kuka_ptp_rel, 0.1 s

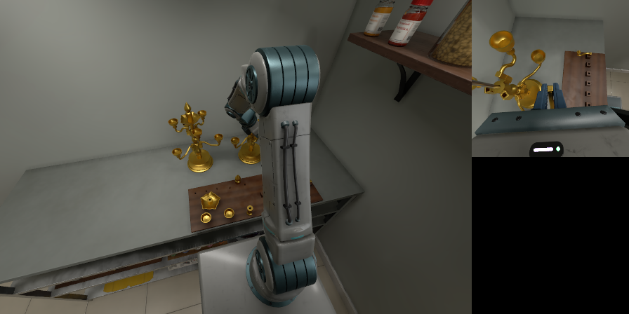R joints 2 24 1 109 -48 51 -68, 554 -130 258, 10 -57 -82, -98 -18 0, 11. Torso joints 604. Base. Camera 0 131 783, 65 -16 -75, -24 -97 0

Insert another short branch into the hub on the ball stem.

PTP_REL {A1 1.12, A2 -1.29, A3 1.40, A4 0.20, A5 -0.61, A6 -2.96, A7 -5.88}
GRIP(0.0)
